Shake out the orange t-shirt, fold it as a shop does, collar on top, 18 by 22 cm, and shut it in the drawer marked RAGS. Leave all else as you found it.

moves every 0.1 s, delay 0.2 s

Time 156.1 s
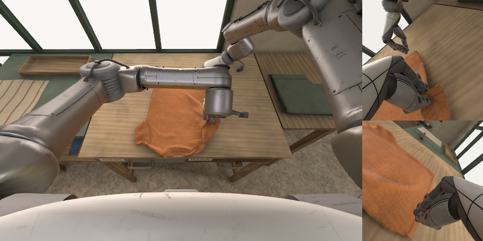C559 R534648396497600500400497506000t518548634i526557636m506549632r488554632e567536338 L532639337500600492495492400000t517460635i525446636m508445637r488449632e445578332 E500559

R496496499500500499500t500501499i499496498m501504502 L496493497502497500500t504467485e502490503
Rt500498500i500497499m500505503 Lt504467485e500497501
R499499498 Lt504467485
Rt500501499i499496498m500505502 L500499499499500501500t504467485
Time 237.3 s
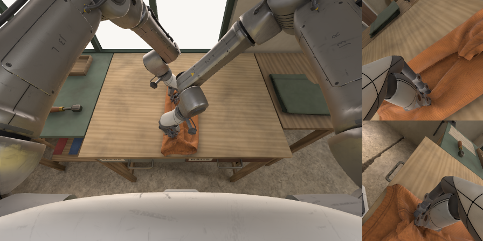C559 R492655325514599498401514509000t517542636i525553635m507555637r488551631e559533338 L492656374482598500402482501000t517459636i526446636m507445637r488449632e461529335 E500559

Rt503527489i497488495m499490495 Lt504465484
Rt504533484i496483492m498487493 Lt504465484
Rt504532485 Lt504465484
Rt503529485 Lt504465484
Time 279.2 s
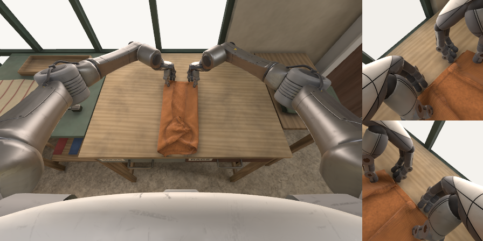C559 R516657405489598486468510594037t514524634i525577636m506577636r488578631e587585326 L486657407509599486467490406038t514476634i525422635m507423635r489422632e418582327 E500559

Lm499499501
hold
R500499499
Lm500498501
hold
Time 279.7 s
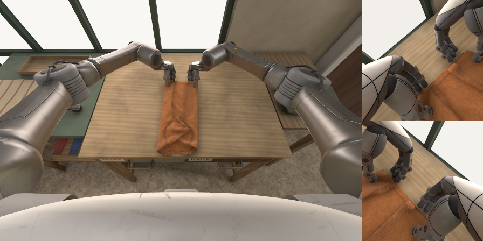C559 R516657406490598486468510594037t514524634i525577636m506577636r488578631e587584326 L486657407509599486467490406038t514476634i525422635m506423635r489422632e417582327 E500559

hold
hold
hold
hold
hold
hold
Lm501498501
hold
hold
Lm500497501
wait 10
Lm499497501
hold
hold
hold
hold
hold
R500500498504500499500 L499501498503499500500m501496501
R500501497507500499500 L499501496506498499500
R500501495509501500500 L499502496508498499500
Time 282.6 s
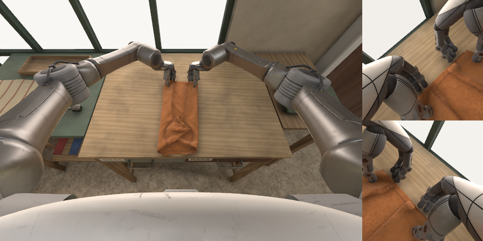C559 R516657406490599488468509594037t514524634i525577636m506577636r488578631e587584326 L486657407510599488468491406038t514476634i525422635m506423635r489422632e417582326 E500559

R499501495508501500500 L499502496508499499500
R499500497506500500500 Lm500498501
R499500498 Lm500501500
L500502498500499500500m500503499
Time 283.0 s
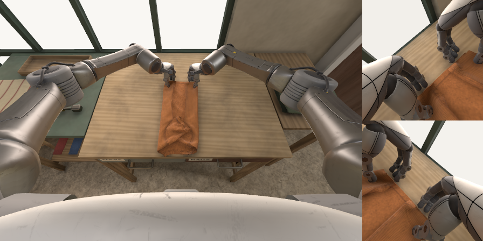C559 R516658405490599498469499595037t514524634i525577636m506577636r488578631e591585325 L485657407511599498469501405039t514476634i525422635m507419636r489422632e413582326 E500559

hold
hold
hold
Lt500502501
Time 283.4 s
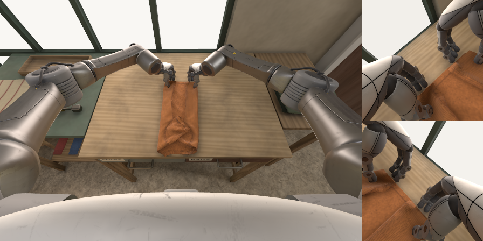C559 R516658405490600499469498595037t514524634i525577636m506577636r488578631e591585324 L485657407511599497470501405037t514475634i525422635m507422635r489422632e413582325 E500559

R499501499
hold
hold
Rt500499500
R500502499 Lt500503500
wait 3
Ri500499500m500499500r500499500 Lr500501500
Rt501503500i500495500m500496500r500496500 Lt500498500i500504500m500504500r500504500
Rt501505500i500494500m500494500r500495500 Lt501496500i500505500m500505500r500506500
Ri500494500m500494500r500495500 Li500505500m500505500r500506500
Rt501505500i500494500m500494500r500495500 Li500505500m500505500r500506500
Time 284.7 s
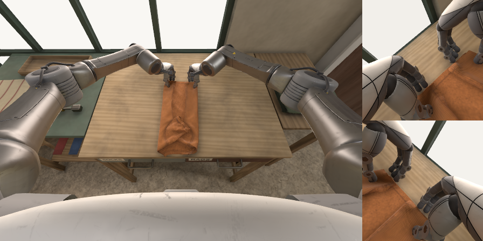C559 R516658405490600499469498595034t514524634i525574636m506575636r488575631e591585324 L485657407511599497470501405034t514475634i525425635m507424635r489425632e413582326 E500559

R499502499t501504500i500494500m500494500r500495500 Lt501496500i500505500m500505500r500506500
Rt501505500i500494500m500494500r500495500 Li500505500m500505500r500506500
Rt501505500i500494500m500494500r500495500 Lt501496500i500505500m500505500r500506500
Rt501505500i500493500m500494500r500495500 Lt501495500i500505500m500505500r500506500
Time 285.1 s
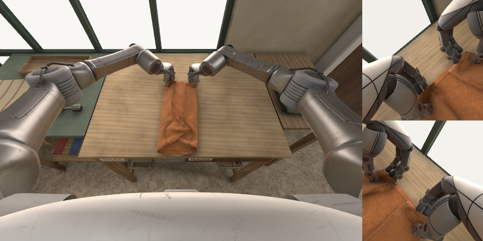C559 R516658405490600499469498595021t515528634i525566636m506566636r488568631e591585325 L485657407511599497470501405025t515472634i525432635m507431635r489434632e413582326 E500559

Rt501506500i500493500m500494500r500495500 Lt501495500i500505500m500505500r500506500
R500503500t501506500i500493499m500494499r500495500 Lt501494500i500506500m500505500r500506500
Rt501507500i500493499m500494499r500494500 Lt501494500i500506500m500506500r500506500
Rt500502500i500494499m500494500r500494500 Lt501493500i500506500m500506500r500506500
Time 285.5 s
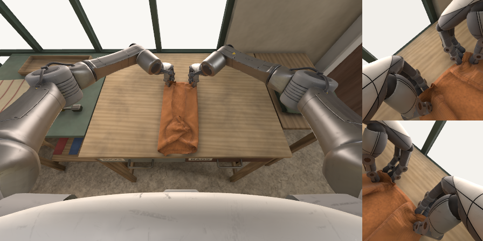C559 R516658406490599499469498595010t515532635i525557636m506559636r488562632e591585325 L485657407511599497470501405016t515470635i525438636m507437636r489441632e413582326 E500559

R500502499i500495499m500495500r500494500 Lt501493500i500506500m500506500r500505499
Rt501506499i499498499m500499499r500494500 Lt500498499i500507499m500506499
R500503499t502519495i498493497m500496497 Lm499507499
Rt504530490i497488495m500493496 Lt502488497i498505498m499503498r500501500
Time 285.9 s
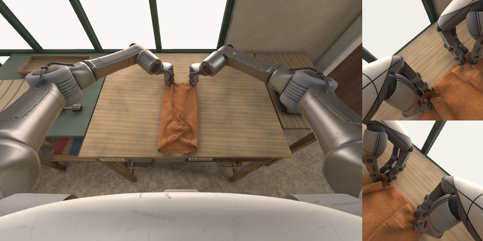C559 R516658406490599499469498595004t516533635i525552635m506554636r488554632e591585325 L485657407511599497470501405006t516467635i526445636m507444636r489448631e413582326 E500559

R500502499t504535486i496486493m499491495 Lt503476493i497509496m499504497
Rt504534486m499490495 Lt504467488i496514494m500506496
Rt504534486 L500501500t504469487i496516493m500507496
Rt504533486 Lt503470487i496517492
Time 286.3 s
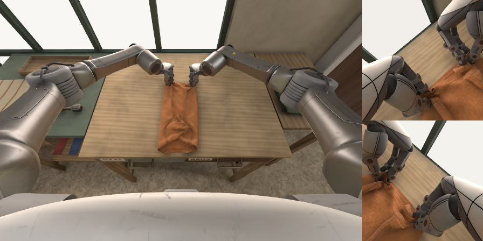C559 R516658405490599499469498595000t516537635i526550634m506555636r488552632e591585325 L485657407511599497470501405000t516462634i525447635m506446635r489448631e413582326 E500559

Rt504533486m499489495 L500502499t504469487m499508496
Rt504533486i495484492 Lt504470487i496517492
Rt504533486 Lt503470488i496518492m499509496
Rt504533486 Lt503470487
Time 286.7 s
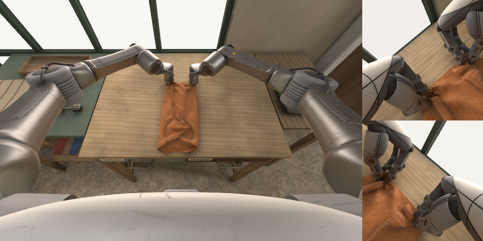C559 R516658405490599499469498595000t516538635i525551635m505555636r488552632e591585325 L486657407511599498470501405000t517461634i524446636m507446635r489449631e413582326 E500559

Rt504532486 Lt504469487m498510495
Rt504532486 Lt504469487i494518492
R500503499t504532486 Lt504469487m499510495
Rt504532486 Lt504469486
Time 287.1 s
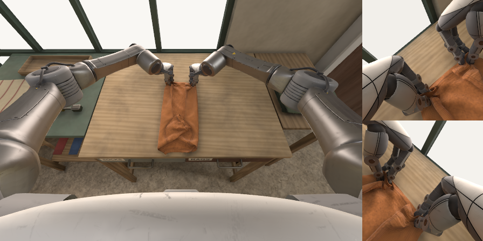C559 R516658405490599499469498595000t516538635i524552635m505554636r488552632e591585325 L486657407511599498470501405000t517460634i526447635m505447635r489449631e413582326 E500559

R500502499t504532486 Lt504469486
Rt504532486 Lt504469486
Rt504532486 Lt504469486
Rt504532486 Lt504469486
Rt504532486 Lt504469486
Rt504532486 Lt504469486
Rt504532486 Lt504469486
Rt504532486 Lt504469486
Rt504532486 Lt504469486
Rt504532486 Lt504469486
R500499499499500500500t504532486 L500500499t504469486
R500496498t504532486 L500497498500501500500t504469486
R500491496499501501500t504532486 L500492496t504469486
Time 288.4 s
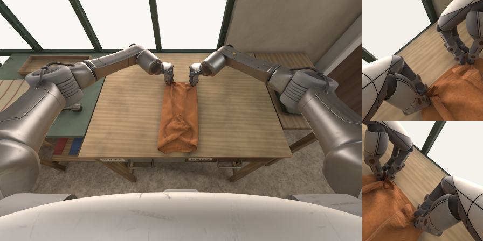C559 R516658405490599499469498595000t516538635i524552635m505554636r488552632e591585325 L486657407511599498470501405000t517460634i525446636m506447635r489449631e413582326 E500559

R500487494498501501500t504532486 L500488494499501499500t504469486
R500484492498500501500t504532486 L500485493t504469486
R500485492498499501500t504532486 L499485492498500500500t504469486
R500487492497500501500t504532486 L499486491498500500500t504469486
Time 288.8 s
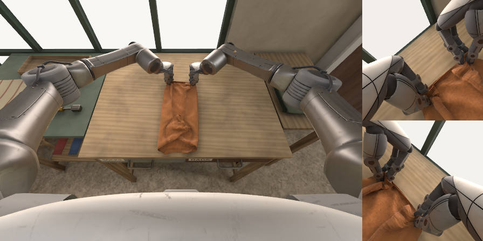C559 R516655404489599497470500595000t516538635i524552635m505554636r488552632e593583324 L486655405511599497469500405000t517460634i525446636m506447635r489449631e411581325 E500559

R500488492t504532486 L500488491498500499500t504469486
R500490493498500500500t504532486 L499490493498500500500t504469486
R499492494t504532486 L499492495498500500500t504469486
R499495496t504532486 L500495496t504469486
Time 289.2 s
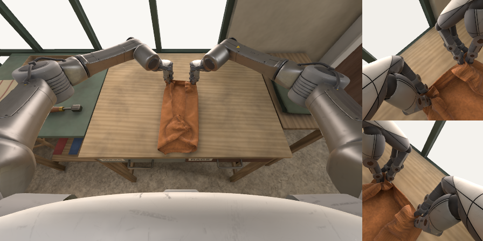C559 R516649401488599494469502595000t516538635i524552635m505553636r488552632e596580324 L485649402512599494469498405000t517460634i525446636m506447635r489449631e407578325 E500559

Rt504532486 Lt504469486
Rt504532486 Lt504469486
Rt504532486 Lt504469486
Rt504532486 Lt504469486
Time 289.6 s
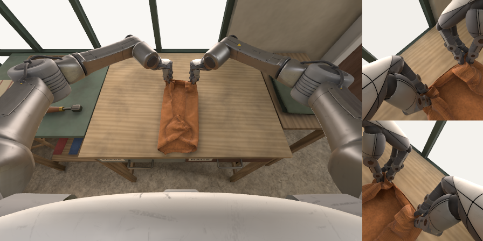C559 R516648400488599493469503595000t516538635i524552635m505553636r488552632e596580324 L485648401512599493469497405000t517460634i525446636m506447635r489449631e407577325 E500559

Rt504532486 Lt504469486
Rt504532486 Lt504469486
Rt504532486 Lt504469486
Rt504532486 Lt504469486
Rt504532486 Lt504469486
R500497497t504532486 L500497497t504469486
R500494493499500500500t504532486 L500494493t504469486
R500491488t504532486 L499491488499500500500t504469486
R499487483499500500500t504532486 L499487483t504469486
R499484480498499500500t504532486 L499484480498501501500t504469486
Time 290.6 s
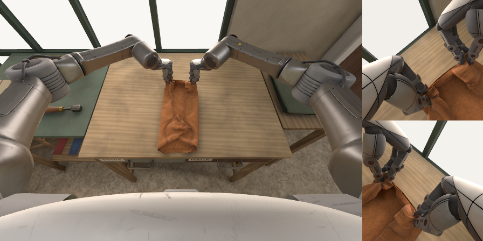C559 R516646397488599492469504595000t516538635i524552635m505553636r488552632e598579324 L485646399512599492469496405000t517460634i525446636m506447635r489449631e405576324 E500559

R499483479498499499500t504532486 L499483478498501501500t504469486
R499484480t504532486 L498484479t504469486
R498484479498500499500t504532486 L498484479498500500500t504469486
R499485479t504532486 L499484479497500500500t504469486
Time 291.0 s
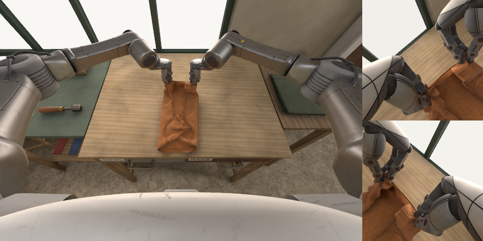C559 R515640389489599490468506595000t516538635i524552635m505553636r488552632e602575323 L484640391511599491468495405000t517460634i525446636m506447635r489449631e399572323 E500559

R499485478498499500500t504532486 L499485478t504469486
R499487478498499500500t504532486 L499487477498501501500t504469486
R499489477t504532486 L499489476t504469486
R499492476t504532486e506501496 L499491475t504469486
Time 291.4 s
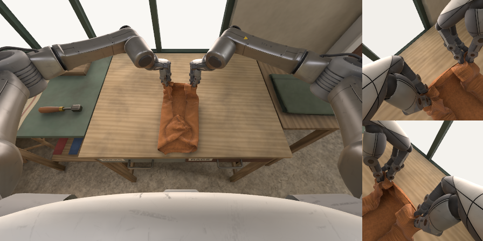C559 R515635382489599488468508594000t516538635i524552635m505553636r488552632e605573322 L484635383511599488468492405000t517460634i525446636m506447635r489449631e396569322 E500559

R499494474t504532486 L498494475t504469486
R498494474t504532486 L499495475t504469486
R499495474t504532486 L499495474t504469486
R499495474t504532486 L499494474t504469486
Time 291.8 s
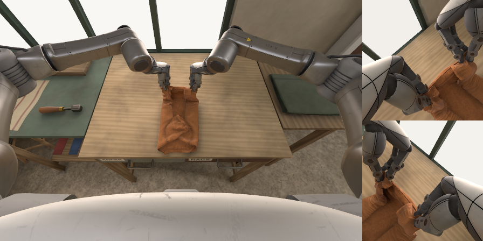C559 R515631371489599488468508594000t516538635i524552635m505553636r488552632e609572320 L484632372511599488468492406000t517460634i525446636m506447635r489449631e390566320 E500559

R499495474t504532486 L499494474t504469486
R499495474t504532486 L498496474t504469486e492502494
R499497474t504532486 L498498474t504469486e493504494
R498500474t504532486 L499500474t504469486
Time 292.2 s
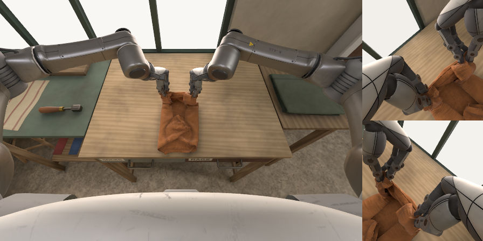C559 R514630360489599487468509594000t516538635i524552635m505553636r488552632e612571319 L483630362511599488468492406000t517460634i525446636m506447635r489449631e387566317 E500559

R498502475t504532486 L499502475t504469486
R499504475t504532486 L499505474t504469486
R499506475t504532486 L499506474t504469486
R499507474t504532486 L499506474t504469486
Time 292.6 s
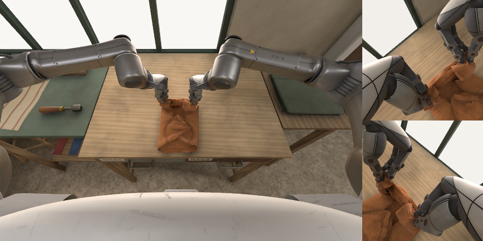C559 R514630352489599487468509594000t516538635i524552635m505553636r488552632e613572318 L482630353511599487468491406000t517460634i525446636m506447635r489449631e385567315 E500559

R499507474t504532486 L499507475t504469486
R499508475t504532486 L499508475t504469486
R499509476t504532486 L499509476t504469486
R498511477t504532486 L499510477t504469486
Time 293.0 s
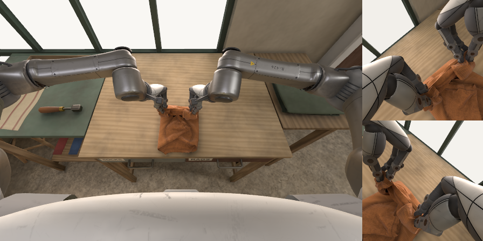C559 R514633342489599487468509594000t516538635i524552635m505553636r488552632e614575316 L482634343511599487468491406000t517460634i525446636m506447635r489449631e383569313 E500559

R498512478t504532486 L499513478t504469486
R499514478t504532486 L499514479t504469486
R500515479t504532486 L499515479t504469486
R500514481t504532486 L499514480t504469486
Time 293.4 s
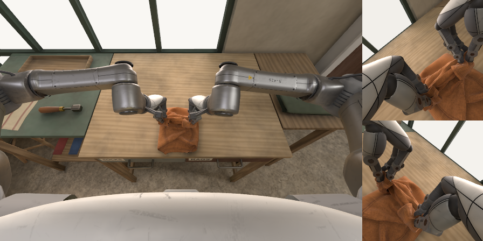C559 R513638333489599487468509594000t516538635i524552635m505553636r488552632e614579314 L482639334511599487468491406000t517460634i525446636m506447635r489449631e381573311 E500559

R499511485t504532486 L499511484t504469486
R499507489t504532486 L500506490t504469486
Rt504532486 L500503495t504469486
Rt504532486 Lt504469486
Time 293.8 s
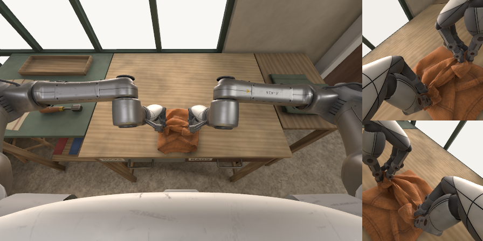C559 R513644325489599487468509594000t516538635i524552635m505553636r488552632e614585312 L481644327511599487468491406000t517460634i525446636m506447635r489449631e381579308 E500559

Rt504532486 Lt504469486
Rt504532486 Lt504469486
Rt504532486 Lt504469486
Rt504532486 Lt504469486
Rt504532486 Lt504469486
Rt504532486 Lt504469486
Rt504532486 Lt504469486
Rt504532486 Lt504469486
Rt504532486 Lt504469486
Rt504532486 Lt504469486
Rt504532486 Lt504469486
Rt504532486 Lt504469486
Rt504532486 Lt504469486
Rt504532486 Lt504469486
Rt504532486 Lt504469486
Rt504532486 Lt504469486
Rt504532486 Lt504469486
R500501498t504532486 L500500498t504469486
R500503497t504532486 L500502498t504469486
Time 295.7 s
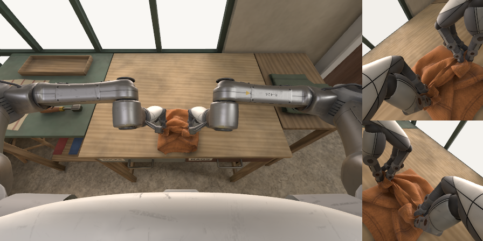C559 R513644325489599487468509594000t516538635i524552635m505553636r488552632e614585312 L481645327510599487468491406000t517460634i525446636m506447635r489449631e381579308 E500559

R500505496t504532486 L501505497t504469486
R500507496t504532486 L501507496t504469486
R500509495t504532486e500509494 L500508495501499500500t504469486
R501510495t504532486 L500508495t504469486
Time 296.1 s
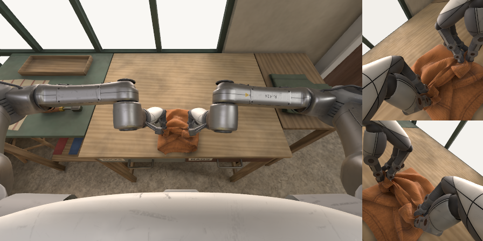C559 R513646324489599487468509594000t516538635i524552635m505553636r488552632e614587311 L481647326510599487467491406000t517460634i525446636m506447635r489449631e381580307 E500559

R501508495t504532486 L500506495t504469486
R500506496501500500500t504532486 L500505496t504469486
Rt504532486 Lt504469486
Rt504532486 Lt504469486
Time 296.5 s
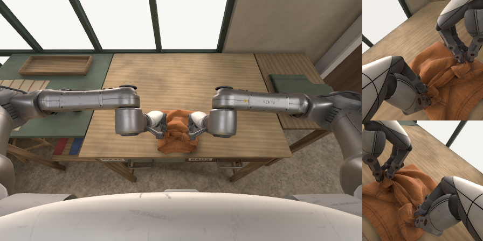C559 R513650323489599487468509594000t516538635i524552635m505553636r488552632e614590309 L481650324511599488468492406000t517460634i525446636m506447635r489449631e381583306 E500559

Rt504532486 Lt504469486
Rt504532486 Lt504469486
Rt504532486 Lt504469486
Rt504532486 Lt504470487
Rt503524490i498490495m501496496r500504500 Lt502477491i497512495m500503497r500496501
Rt500507497i500505500m502508499r500513500 Lt500495497i500496499m500491499r500489501
Rt499493499i501517500m501513500r500517500 Lt498508500i500486501m500486500r500485500
Rt498489501i500516501m500512500r500511500 Lt498513501i500484499m500488500r500483501
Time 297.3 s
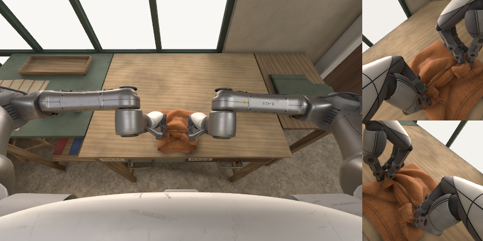C559 R513650323489599488468508594000t517538634i525553635m505554635r488553632e614590309 L481650324511599488468492406000t517460634i525446636m506447635r489448632e381583306 E500559

Rt498488501i499515500m500512500r500509500 Lt498513501i500486499m500488501r500489499
Rt499495501i499506500m500506501 Lt499505500i500494499m500494500r500495499
Rt500499500i500501500m500503501 Lt500501500i500499500
hold
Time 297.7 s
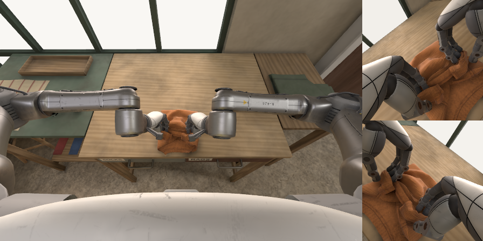C559 R513650323489599488468508594023t515530634i525571636m506569635r488569632e614590309 L481650324511599488468492406023t515470634i525429635m506431635r489429632e381583306 E500559

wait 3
R500500498 L501500499
R500501495 L501501496
R500502492500501500500 L500503492499500500500
R499501488 L499502487
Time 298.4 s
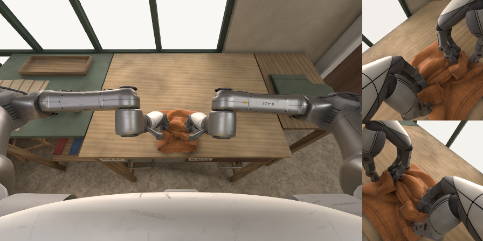C559 R513651322489599488468508594026t515529634i525572636m506572636r488573632e614591309 L482650324511599488468492406026t515471634i525428635m506428635r489428631e381584306 E500559

R499500485 L499500484
R499497484 L500497483
R500495484 L500495485
R500492487 L500492488
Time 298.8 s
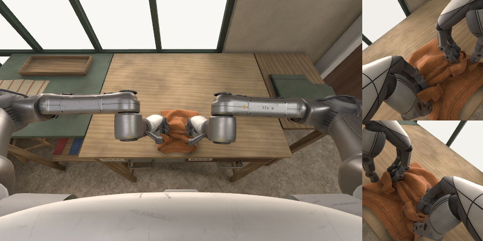C559 R512651318489599488469508595026t515529634i525572636m506572636r488573632e613593308 L481651319511599487468491406026t515471634i525428635m506428635r489428631e381585304 E500559

R500489491 L500489491
R499485493 L500485493
R499483494 L500483493
R500480493 L500480494
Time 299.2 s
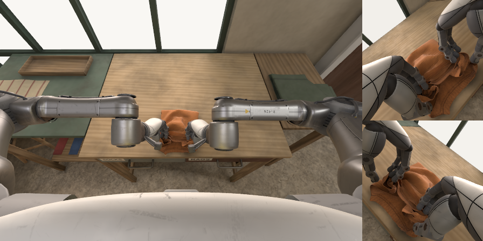C559 R512648314489599488469508595026t515529634i525572636m506572636r488573632e613593308 L481648315511599487468491406026t515471634i525428635m506428635r489428631e381585305 E500559

R500477494 L500476494
R500474494 L500474495
R500474495 L500474495
R500483497 L500483496
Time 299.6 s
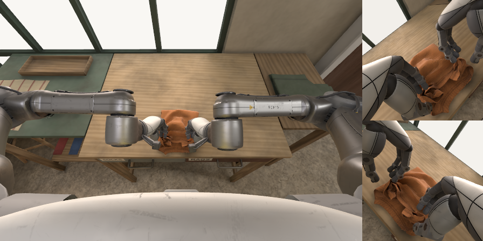C559 R512639311489599488469508595026t515529634i525572636m506572636r488573632e611589312 L481639313511599487468491406026t515471634i525428635m506428635r489428631e381580307 E500559

hold
R500499499
R500499499
hold
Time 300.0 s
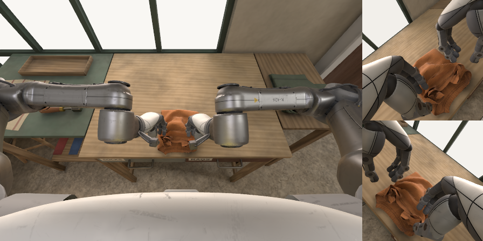C559 R512633310489599488469508595026t515529634i525572636m506572636r488573632e610587314 L481633312511599487468491406026t515471634i525428635m506428635r489428631e381578309 E500559

hold
L501499499
L501499500
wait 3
B498500500
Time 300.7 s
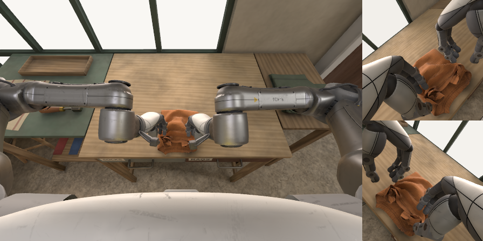C559 R512633310489599488469508595026t515529634i525572636m506572636r488573632e610587314 L481633312511599487468491406026t515471634i525428635m506428635r489428631e381578309 E500559

B489500500
B476500500
B462500500
B451500500
B442500500
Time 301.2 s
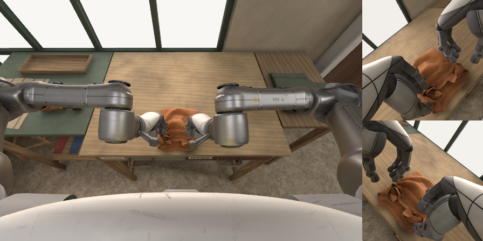C559 R512633309489599487469509595026t515529634i525572636m506572636r488573632e610586312 L481633311511598486468490406026t515471634i525428635m506428635r489428631e381577307 E500559

B437500500
B434500499
B435500499
B440500500
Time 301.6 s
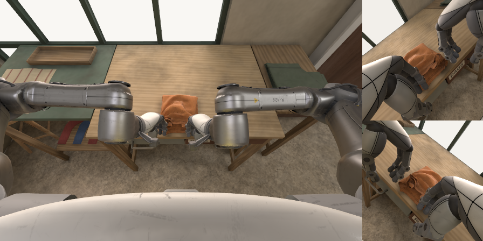C559 R512633310489599488469508595026t515529634i525572636m506572636r488573632e610587314 L481633312511599487468491406026t515471634i525428635m506428635r489428631e381578309 E500559

B448500500
B457500500
B469500500
B483500500
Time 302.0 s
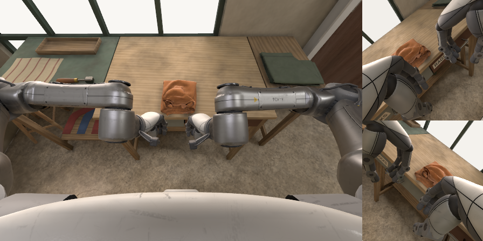C559 R512633311489599488469508595026t515529634i525572636m506572636r488573632e610587313 L481633313511599487468491406026t515471634i525428635m506428635r489428631e381578308 E500559

hold
hold
hold
hold
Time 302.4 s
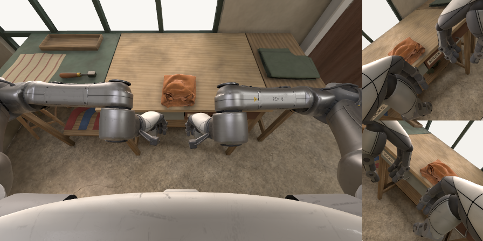C559 R512633311489599488469508595026t515529634i525572636m506572636r488573632e610587315 L481633313511599487468491406026t515471634i525428635m506428635r489428631e381578310 E500559

hold
hold
hold
hold
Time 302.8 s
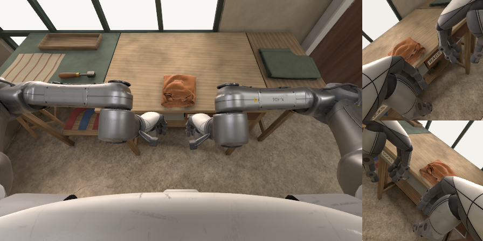C559 R512633310489599488469508595026t515529634i525572636m506572636r488573632e610587314 L481633312511599487468491406026t515471634i525428635m506428635r489428631e381577309 E500559

hold
R500504499e501505500 L500504499e500505500
R500512498e501513500 L500512498e500513500
R500521498e501520499 L500521498e500521499
